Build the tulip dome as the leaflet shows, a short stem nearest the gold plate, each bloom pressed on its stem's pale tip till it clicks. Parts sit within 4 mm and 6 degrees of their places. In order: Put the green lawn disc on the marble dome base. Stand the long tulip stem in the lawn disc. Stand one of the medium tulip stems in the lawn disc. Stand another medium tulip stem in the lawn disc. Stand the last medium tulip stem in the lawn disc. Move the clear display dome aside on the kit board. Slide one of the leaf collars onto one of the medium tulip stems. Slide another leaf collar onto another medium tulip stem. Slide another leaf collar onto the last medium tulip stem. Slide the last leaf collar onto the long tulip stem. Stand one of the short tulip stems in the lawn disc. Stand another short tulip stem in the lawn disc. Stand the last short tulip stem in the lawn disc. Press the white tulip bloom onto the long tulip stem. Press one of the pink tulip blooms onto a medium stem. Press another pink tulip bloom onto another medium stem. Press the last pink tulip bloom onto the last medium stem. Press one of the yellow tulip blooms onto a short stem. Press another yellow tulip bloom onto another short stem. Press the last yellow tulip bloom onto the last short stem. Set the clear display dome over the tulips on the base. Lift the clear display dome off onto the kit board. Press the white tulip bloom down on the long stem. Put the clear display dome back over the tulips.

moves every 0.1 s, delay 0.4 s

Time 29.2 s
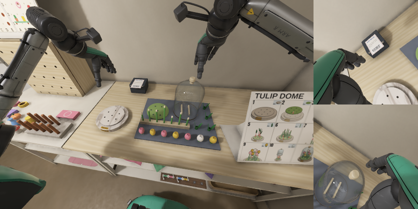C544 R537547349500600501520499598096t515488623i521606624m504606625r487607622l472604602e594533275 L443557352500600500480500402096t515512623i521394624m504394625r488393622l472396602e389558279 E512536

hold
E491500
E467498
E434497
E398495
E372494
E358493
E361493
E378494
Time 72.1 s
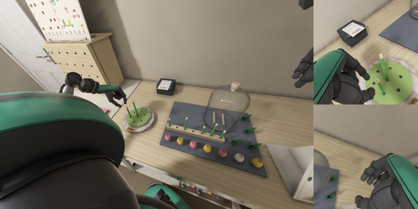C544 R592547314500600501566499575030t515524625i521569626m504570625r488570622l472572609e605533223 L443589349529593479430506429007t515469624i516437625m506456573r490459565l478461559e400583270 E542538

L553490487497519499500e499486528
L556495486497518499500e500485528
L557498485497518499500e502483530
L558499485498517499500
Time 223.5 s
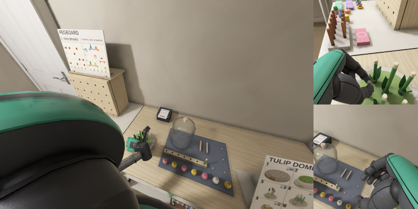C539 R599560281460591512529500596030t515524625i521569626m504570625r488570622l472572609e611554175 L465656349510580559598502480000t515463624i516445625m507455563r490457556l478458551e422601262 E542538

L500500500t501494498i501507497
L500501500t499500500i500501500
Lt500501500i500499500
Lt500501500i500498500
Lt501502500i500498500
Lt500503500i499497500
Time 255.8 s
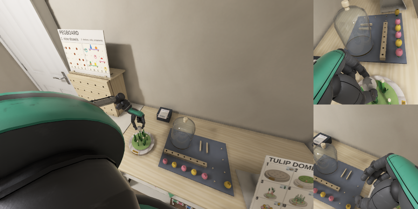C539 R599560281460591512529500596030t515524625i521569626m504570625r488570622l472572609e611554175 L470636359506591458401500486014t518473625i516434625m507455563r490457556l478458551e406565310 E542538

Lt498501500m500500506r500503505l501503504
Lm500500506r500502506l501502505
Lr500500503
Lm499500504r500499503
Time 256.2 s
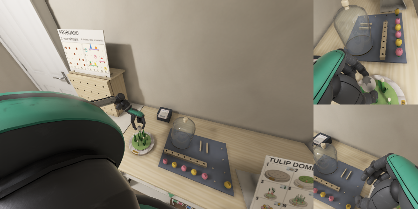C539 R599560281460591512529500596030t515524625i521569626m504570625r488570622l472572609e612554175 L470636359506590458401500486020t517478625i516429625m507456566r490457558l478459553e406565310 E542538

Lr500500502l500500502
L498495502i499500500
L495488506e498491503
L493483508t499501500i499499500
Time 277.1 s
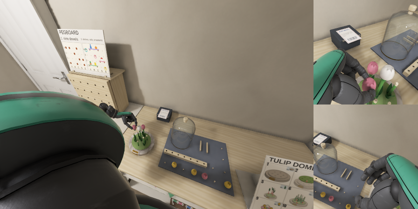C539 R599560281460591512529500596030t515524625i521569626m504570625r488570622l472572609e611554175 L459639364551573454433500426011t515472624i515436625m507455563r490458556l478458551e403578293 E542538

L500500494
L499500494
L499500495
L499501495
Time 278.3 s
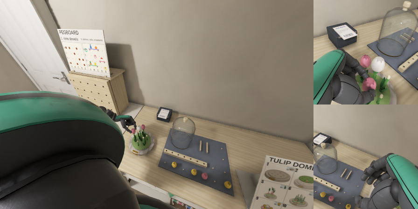C539 R599560281460591512529500596030t515524625i521569626m504570625r488570622l472572609e612554175 L459641359551573454433500426011t516472624i515436625m507455563r490458556l478458551e402579288 E542538

hold
L500500500
hold
Lt499488496r500499500
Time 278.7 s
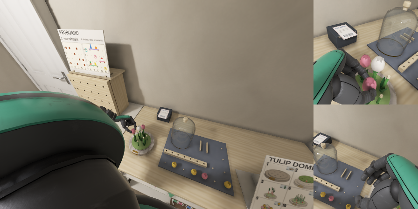C539 R599560281460591512529500596030t515524625i521569626m504570625r488570622l472572609e612554175 L459641359551573454433500426011t516472624i515436625m507455563r490458556l478458551e402578288 E542538

L500496500
L500493502
L501494507
L502497512
L502499515
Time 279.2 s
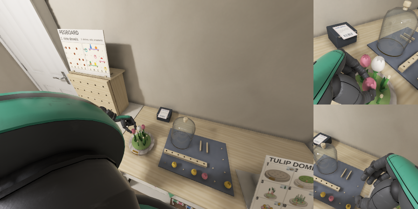C539 R599560281460591512529500596030t515524625i521569626m504570625r488570622l472572609e612554175 L459640359551573454433500426011t515471624i515436625m507455563r490457556l478458551e402578288 E542538

L502499514
L501499509
L500499503501499500500
hold
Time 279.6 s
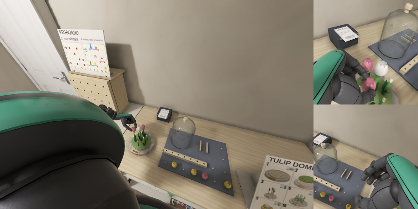C539 R599560281460591512529500596030t515524625i521569626m504570625r488570622l472572609e612554175 L459639363551573454433500426011t515471624i515436625m507455563r490457556l478458551e403578291 E542538

hold
hold
L501500500
hold
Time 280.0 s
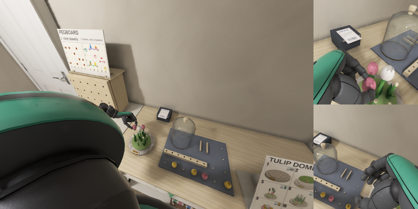C539 R599560281460591512529500596030t515524625i521569626m504570625r488570622l472572609e612554175 L459639365551573455434500425011t515471624i515436625m507455563r490457556l478458551e404578292 E542538

L502500500
L501500499
L501500499
hold
hold
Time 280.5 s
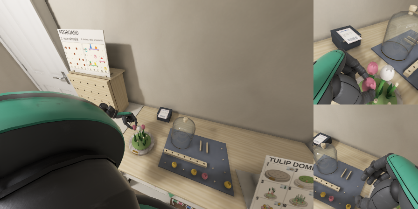C539 R599560281460591512529500596030t515524625i521569626m504570625r488570622l472572609e611554175 L460639365551573455434500425011t515471624i515436625m507455563r490457556l478458551e404578292 E542538

L500500499
L499500497
L499501495
L499501494
L499501494
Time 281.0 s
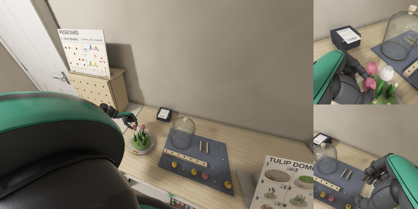C539 R599560281460591512529500596030t515524625i521569626m504570625r488570622l472572609e612554175 L460639365551573455434500425011t515471624i515436625m507455563r490457556l478458551e404579292 E542538

L499500495
L499500495
L499501495
L499501494
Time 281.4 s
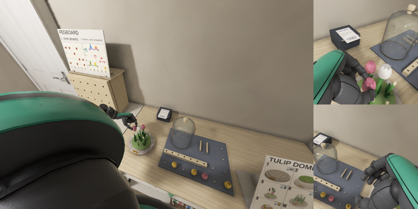C539 R599560281460591512529500596030t515524625i521569626m504570625r488570622l472572609e612554175 L460639363551573455434500425011t515471624i515436625m507455563r490457556l478458551e403579290 E542538

L499501494
L499501494
L499502496
L499503497
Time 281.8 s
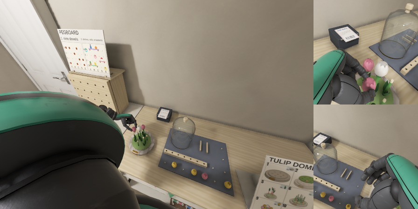C539 R599560281460591512529500596030t515524625i521569626m504570625r488570622l472572609e612554175 L459640361551573455434500425011t515471624i515436625m507455563r490457556l478458551e402579288 E542538

L500504498
L500505499
L500506500
L500499500
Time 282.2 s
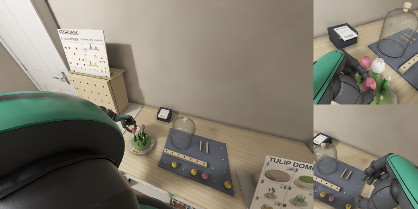C539 R599560281460591512529500596030t515524625i521569626m504570625r488570622l472572609e612554175 L459640359551573455434500425011t515471624i515436625m507455563r490457556l478458551e402579287 E542538

hold
hold
hold
hold
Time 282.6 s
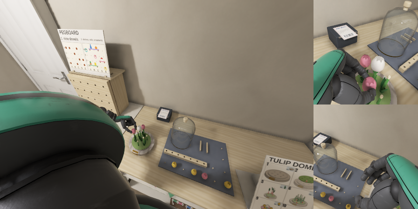C539 R599560281460591512529500596030t515524625i521569626m504570625r488570622l472572609e611554175 L459641359551573455434501425010t518471624i515436625m507455563r490457556l478458551e402579287 E542538

hold
L500496500
L500494502
L501494508
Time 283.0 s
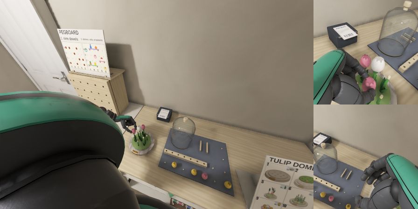C539 R599560281460591512529500596030t515524625i521569626m504570625r488570622l472572609e612554175 L459641358551573455434500425010t515471624i515436625m507455563r490457556l478458551e402579286 E542538

L503496513
L503498515
L503499513
hold
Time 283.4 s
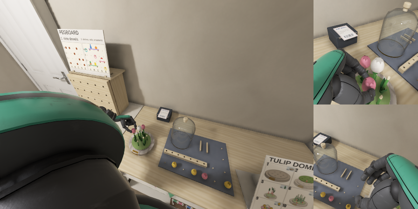C539 R599560281460591512529500596030t515524625i521569626m504570625r488570622l472572609e612554175 L459639359551573455434500425010t515471624i515436625m507455563r490457556l478458551e402579287 E542538

hold
L500500500
hold
hold
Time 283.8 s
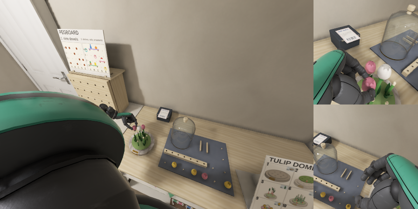C539 R599560281460591512529500596030t515524625i521569626m504570625r488570622l472572609e611554175 L460639364551573455434500425010t515471624i515436625m507455563r490457556l478458551e404579292 E542538

L500500499
L500501496
L499501494
L499501493
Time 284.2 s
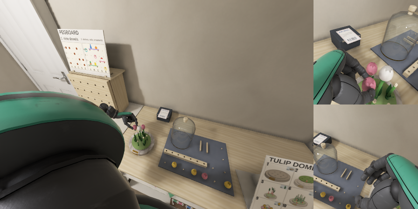C539 R599560281460591512529500596030t515524625i521569626m504570625r488570622l472572609e612554175 L460639365551573455434500425010t515471624i515436625m507455563r490457556l478458551e404579292 E542538

L499500494
L499501494
L499501494
L500501494
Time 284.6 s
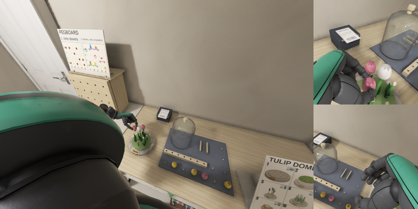C539 R599560281460591512529500596030t515524625i521569626m504570625r488570622l472572609e612554175 L460639363551573455434500425010t515471624i515436625m507455563r490457556l478458551e403579290 E542538

L500501494
L499502494
L499503495
L500504497
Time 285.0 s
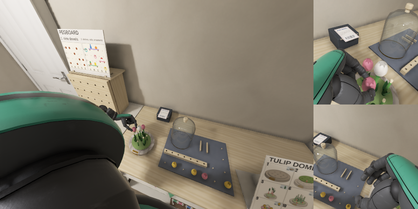C539 R599560281460591512529500596030t515524625i521569626m504570625r488570622l472572609e612554175 L460640360551573455434500425010t515471624i515436625m507455563r490457556l478458551e403579288 E542538

L500505499
L500506500t500490498i502512497
L500499500
hold
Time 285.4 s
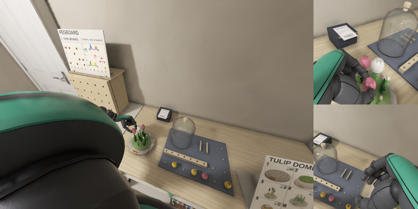C539 R599560281460591512529500596030t515524625i521569626m504570625r488570622l472572609e612554175 L460641358551573455434500425010t515471624i515436625m507455563r490457556l478458551e402580286 E542538

Lt497489497
hold
hold
hold
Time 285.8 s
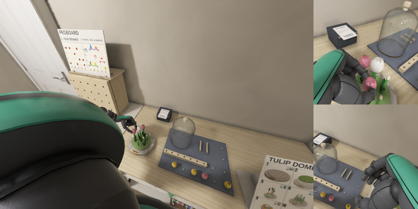C539 R599560281460591512529500596030t515524625i521569626m504570625r488570622l472572609e611554175 L460641359551573455434500425011t515472624i515436625m507455563r490457556l478458551e402580287 E542538

L500497501
L500494503
L501494508
L502497512
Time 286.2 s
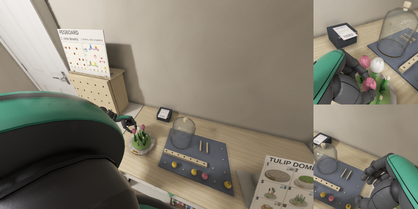C539 R599560281460591512529500596030t515524625i521569626m504570625r488570622l472572609e611554175 L460641359551573455434500425011t515472624i515436625m507455563r490457556l478458551e402580287 E542538

L503499514t502489497
L502499512
L501499508
hold
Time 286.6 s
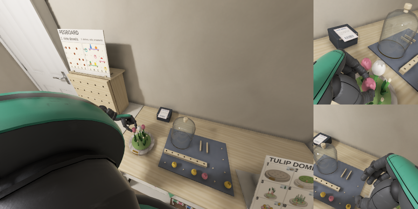C539 R599560281460591512529500596030t515524625i521569626m504570625r488570622l472572609e612554175 L460639361551573455434500425011t513471624i515436626m507455563r490457556l478458551e403580289 E542538

hold
hold
hold
hold
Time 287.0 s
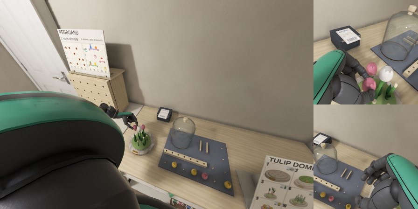C539 R599560281460591512529500596030t515524625i521569626m504570625r488570622l472572609e611554175 L461639365551573455434500425011t514471624i515436626m507455563r490457556l478458551e404580292 E542538

hold
L499500499
hold
hold
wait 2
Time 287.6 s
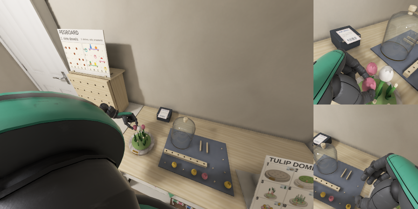C539 R599560281460591512529500596030t515524625i521569626m504570625r488570622l472572609e611554175 L461639365551573455434500425011t514471624i515436626m507455563r490457556l478458551e404580292 E542538

L500500498
L499500496
L498500494
L498500494
L498500494t502489497
L498501494499501500500
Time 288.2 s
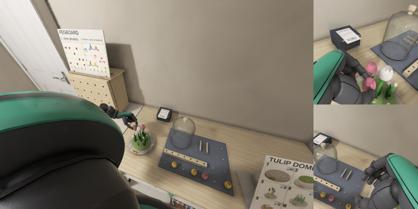C539 R599560281460591512529500596030t515524625i521569626m504570625r488570622l472572609e611554175 L460639364551573455434500425011t514471624i515436626m507455563r490457556l478458551e404580291 E542538

L498501494
L499501494
L499501494
L499502494
